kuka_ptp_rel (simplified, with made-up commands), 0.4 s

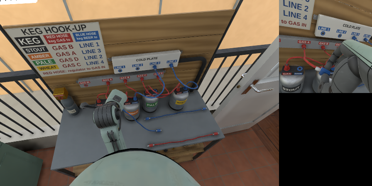R joints -19 2 144 -19 -100 41, 518 103 362, 28 24 -93, 88 -46 14, 3, tips 23 40 128, 24 71 131, 8 54 77, -14 52 68. Torso joints 698. Base. Camera 106 -7 953, 63 -5 -78, -9 -100 0

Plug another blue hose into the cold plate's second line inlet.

PTP_REL {A1 -11.94, A2 12.02, A3 -5.89, A4 -21.28, A5 -4.19, A6 4.62}
GRIP(0.0)
SET_index({index_x 0.8, index_y -1.2, index_z -0.6})
SET_middle({middle_x 0.0, middle_y 0.5, middle_z -0.9})
